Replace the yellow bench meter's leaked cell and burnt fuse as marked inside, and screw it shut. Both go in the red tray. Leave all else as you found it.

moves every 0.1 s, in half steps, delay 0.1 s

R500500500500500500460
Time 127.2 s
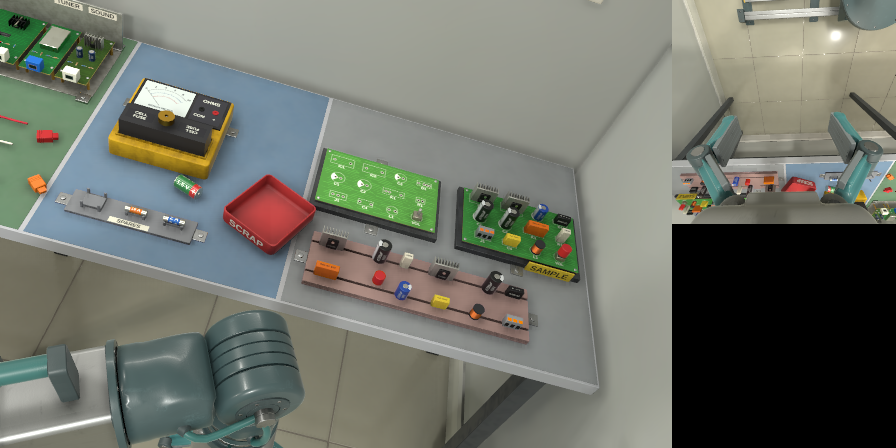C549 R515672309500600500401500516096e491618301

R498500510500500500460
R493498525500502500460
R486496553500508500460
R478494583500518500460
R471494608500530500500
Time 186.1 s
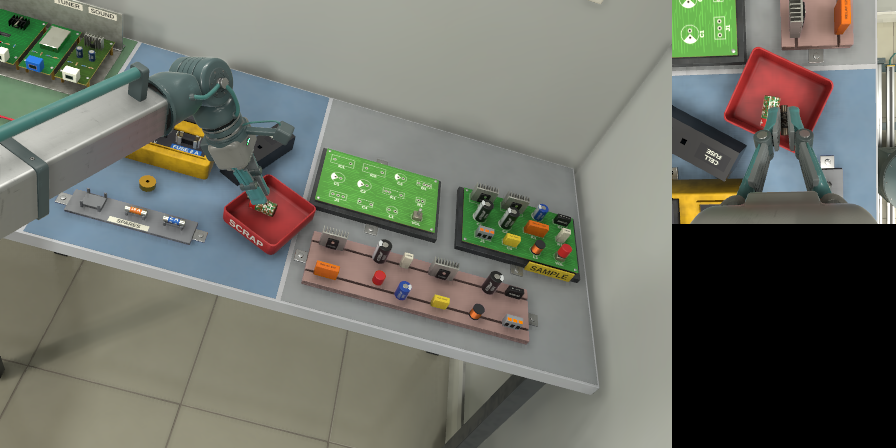C549 R519704433549587493485500401008e477652416

hold
hold
hold
R509506498
R517514495
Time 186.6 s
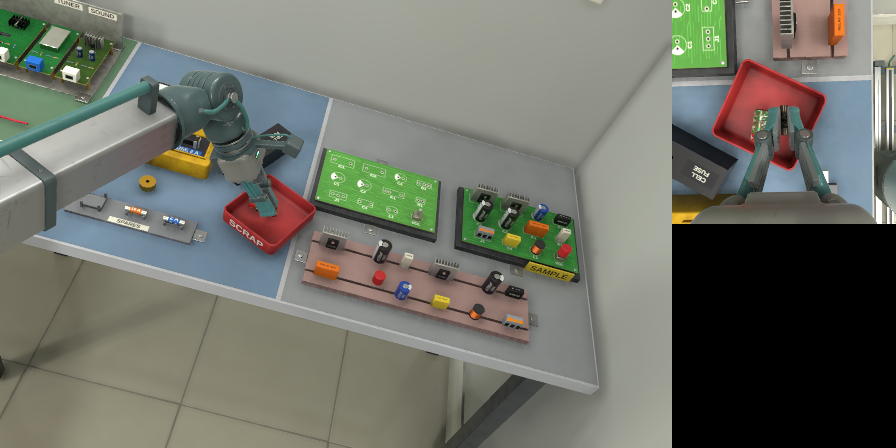C549 R522706430550586492485500401008e480653414

R517526495
R511536498501500501500
R504538499
R501532499
R501526499
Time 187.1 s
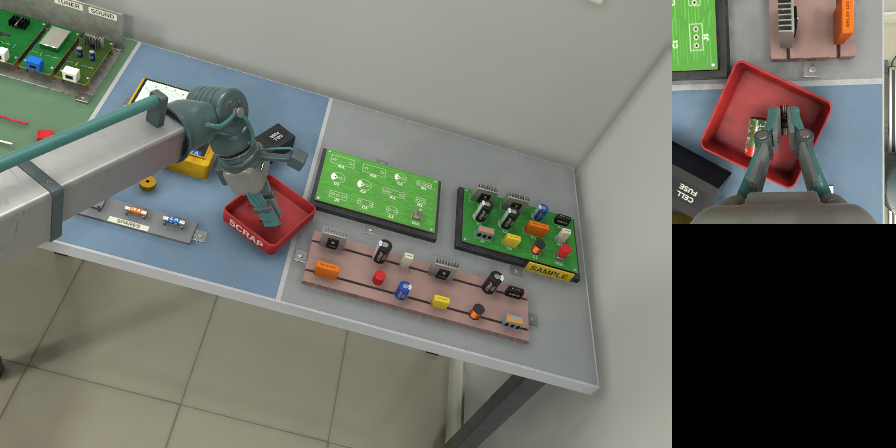C549 R525712429549587493485500401008e482658413

R500518500
R500512500
hold
hold
R500504500
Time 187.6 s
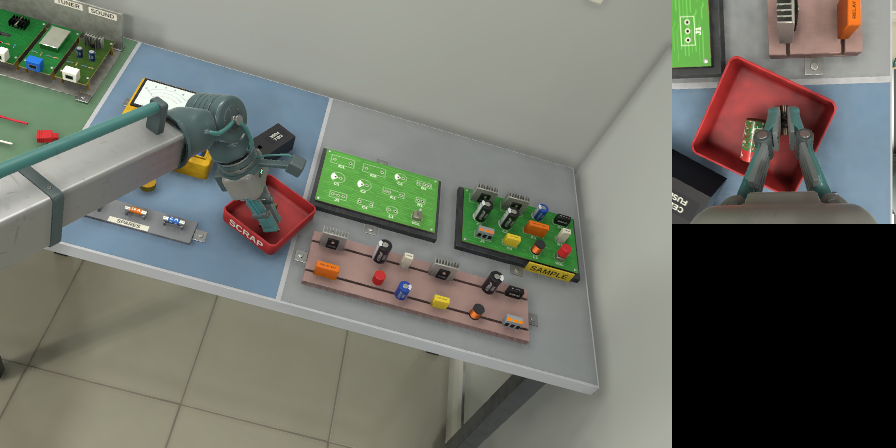C549 R525715429550587493485500401008e482661413

hold
R500504500500500500510
hold
hold
hold
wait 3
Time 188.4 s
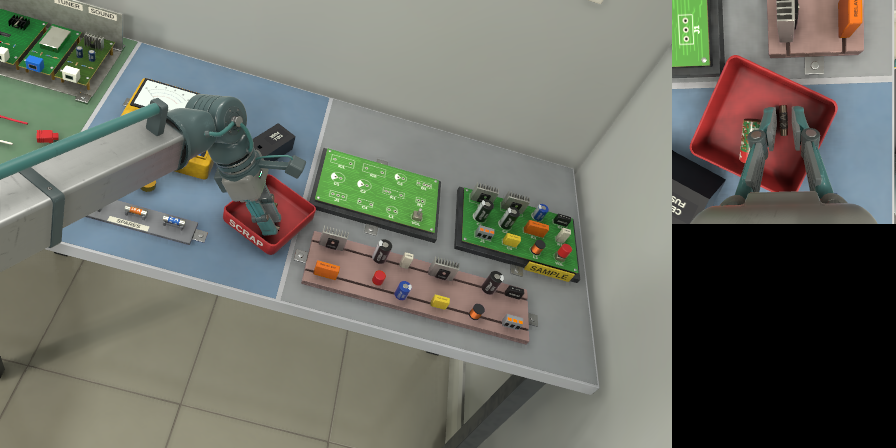C549 R525715429550587493485500401018e482662413

hold
R500486500
R500472500500500500505
R500450500
R494436500
R475434496
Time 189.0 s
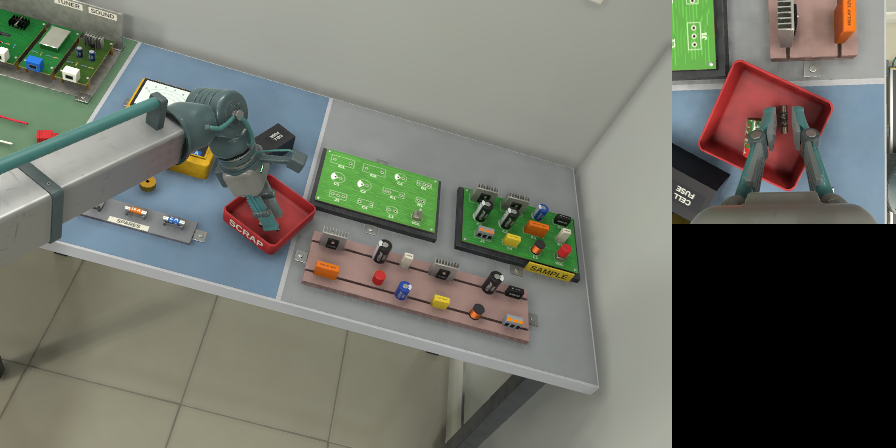C549 R525711429550587493485500401019e482658413

R448442494
R418464488
R397484486
R385504484
R382516484500502500500
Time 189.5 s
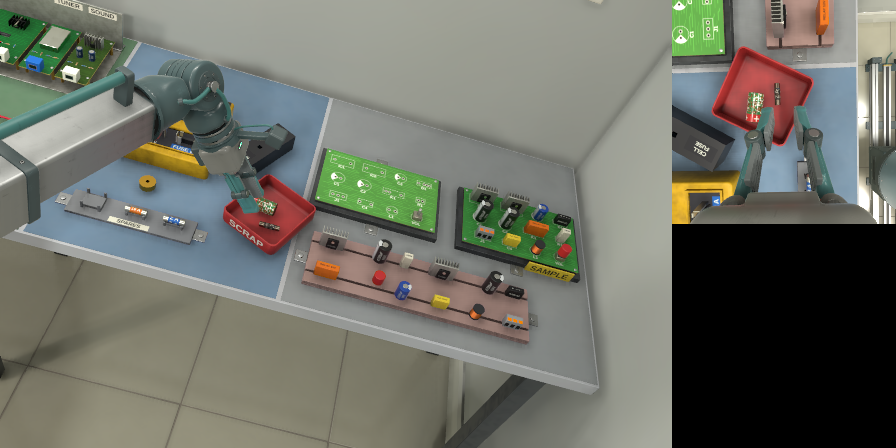C549 R512700427550587493486500401023e471648410

R387524484
R397526486
R420524489
R444518492
R470510497
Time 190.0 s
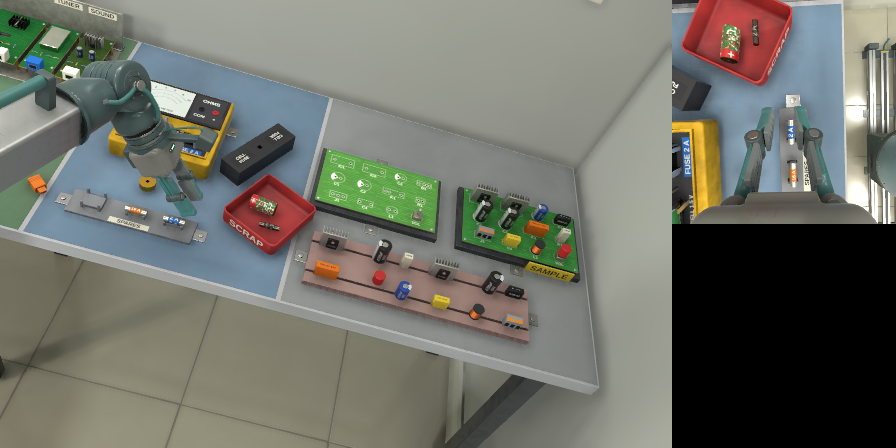C549 R489705424550586493485500401023e449652406

hold
hold
hold
R500510497
R499522496499500501500
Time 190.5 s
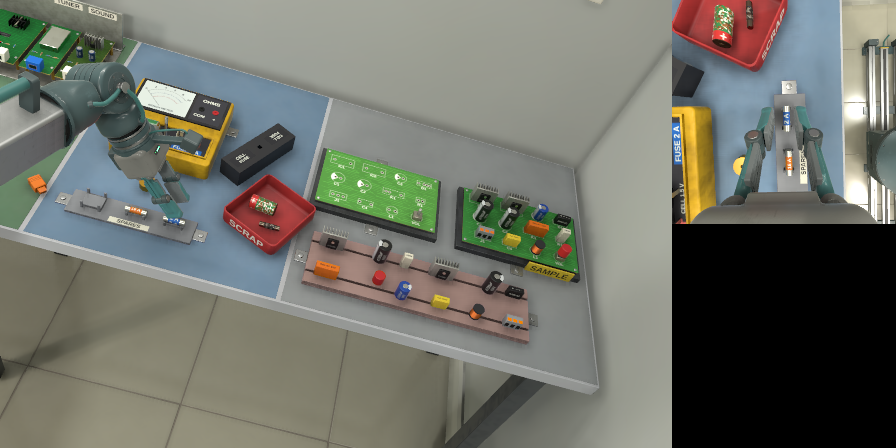C549 R485706424550587493485500401023e446653406

R499532496
R500536497
R501532499
R501524499
R500514500
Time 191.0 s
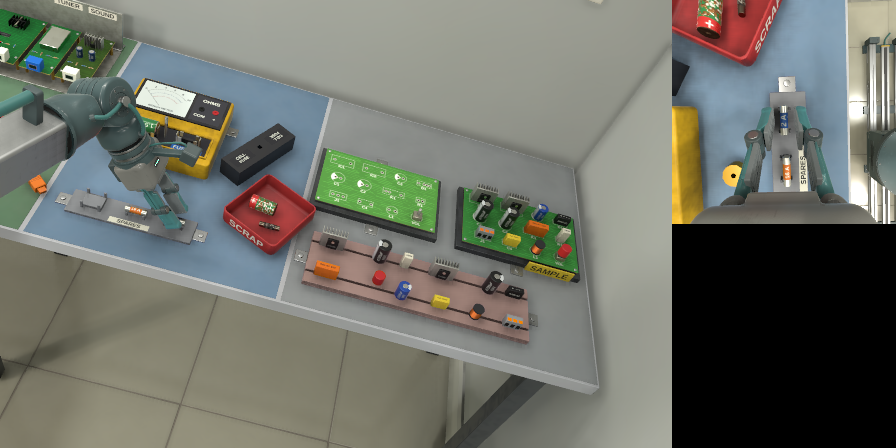C549 R485713423549587492485500401023e446658405

hold
hold
R500500500500500500477
hold
hold
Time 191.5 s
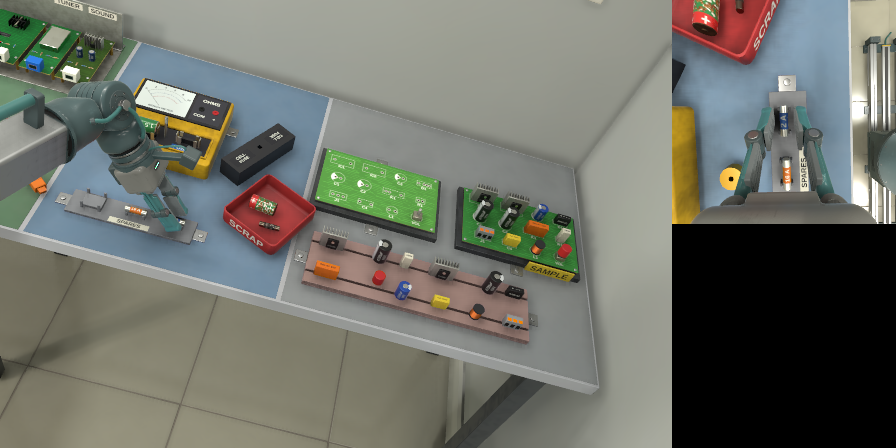C549 R485714423549587492485500401020e446660405

hold
hold
hold
hold
hold
R500488500
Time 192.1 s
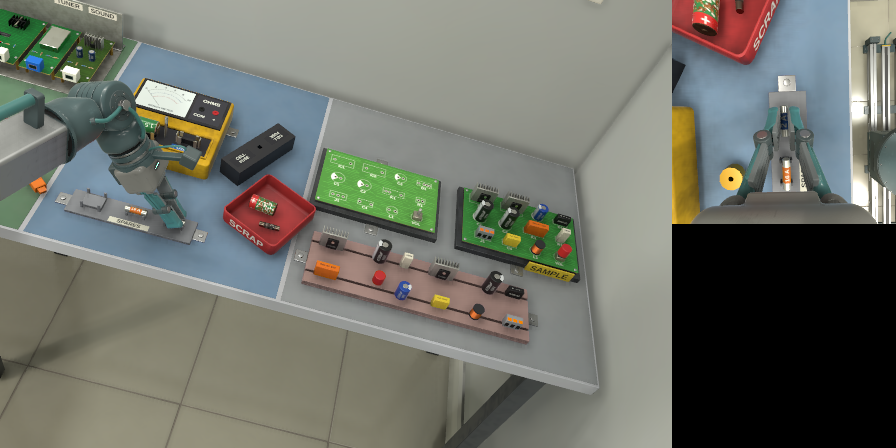C549 R485714423549587492485500401008e446660405

R500472500
R500450503
R500436508
R500432535
R499438566
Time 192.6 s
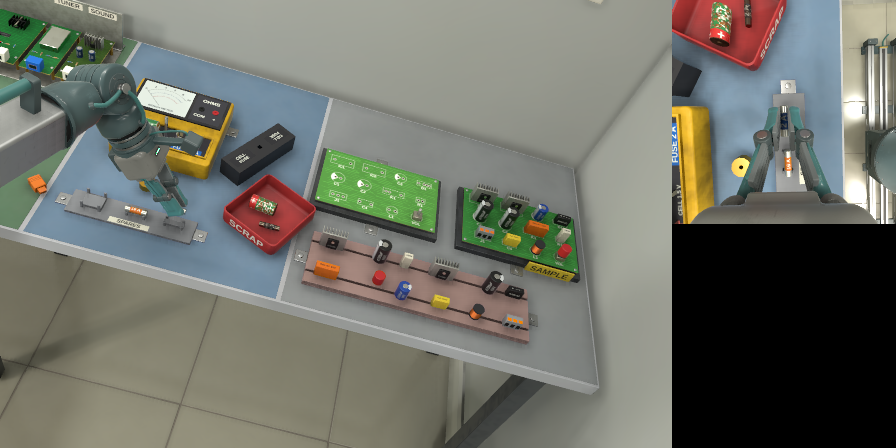C549 R485705424549587492485500401008e446654406

R499450599
R498464616
R498478622
R499490617
R498498605
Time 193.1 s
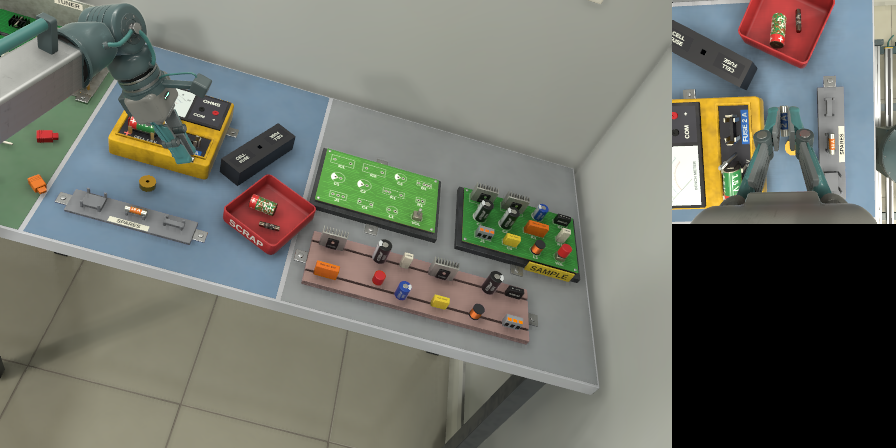C549 R485696446549587492484499401008e447645425

R499504588
R500510565
R498516548
R499520528
R499520514
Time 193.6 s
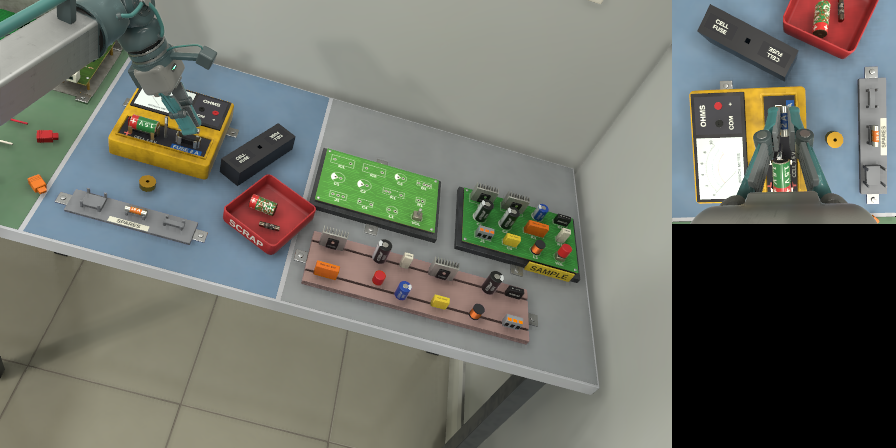C549 R484698462549587492484499401008e447646443

R500514506
hold
R500502500500498500500
hold
hold
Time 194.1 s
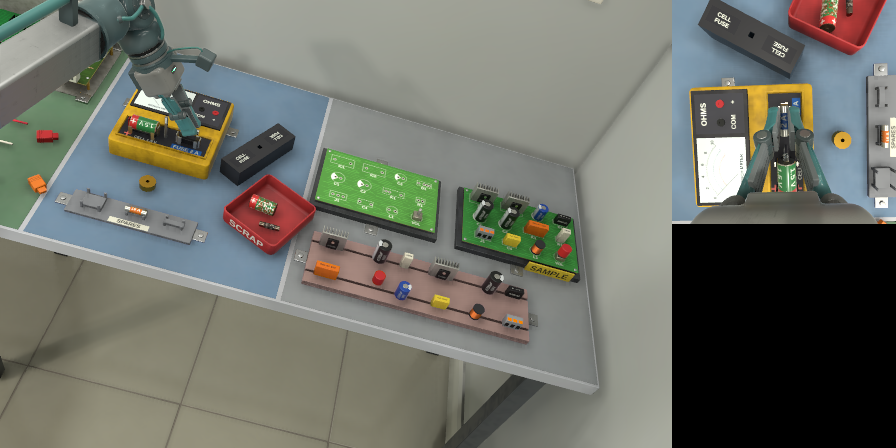C549 R484700464549587492485500401008e447648445

R500510500
R500518500
R500524500
R500526500
R500524500
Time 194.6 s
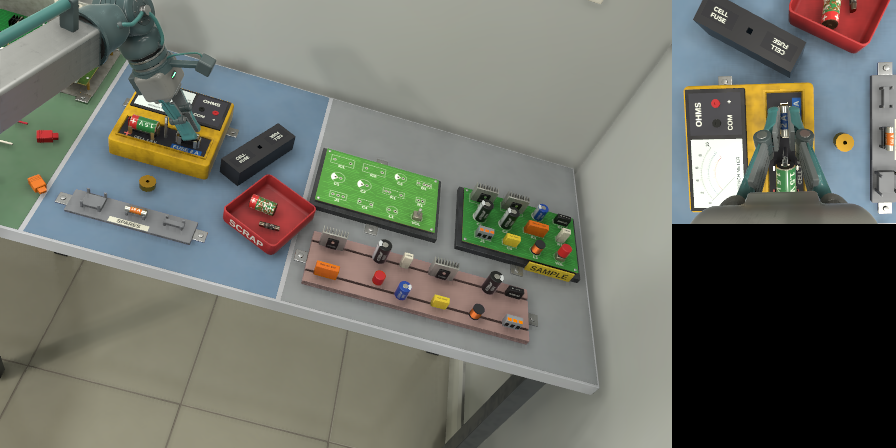C549 R484703463549587492485500401008e447650445

R500526500
R500526500501500501500
hold
hold
hold
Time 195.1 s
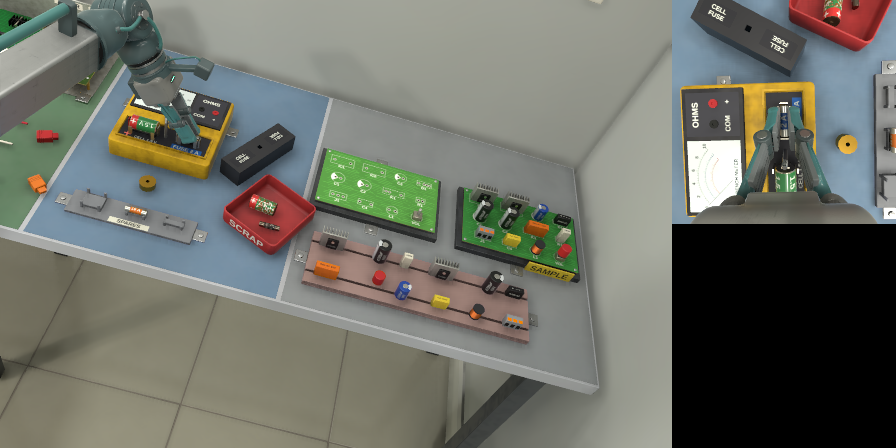C549 R484704463550586493485501401008e447653445

R501510501
R501504501
R501500501
R501498501
hold
hold
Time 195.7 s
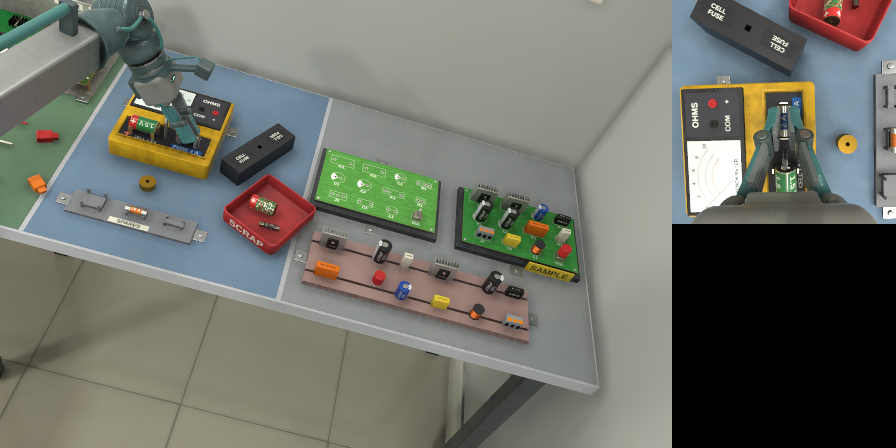C549 R484704463550587493485500401008e447652444

hold
R500498500500500500514
hold
hold
hold
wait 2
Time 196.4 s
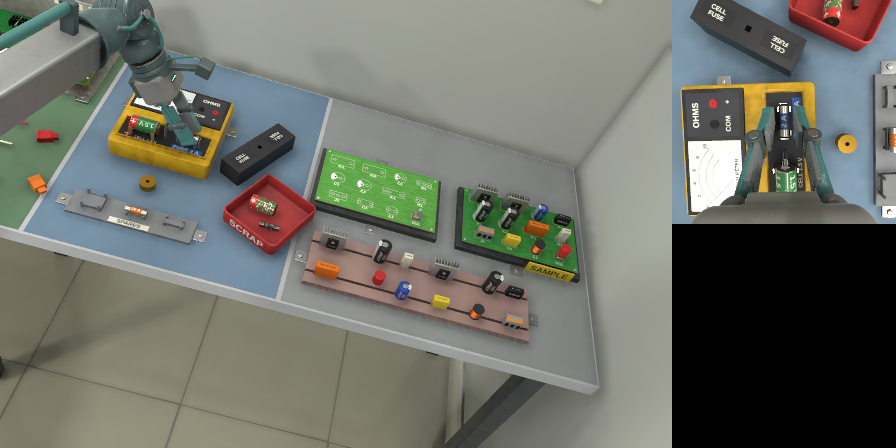C549 R484704463549587493485500401022e447652445

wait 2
R500486500
R500470500500500500540
R500448500500502500540
R503436500500510503540
R513434502502536509540
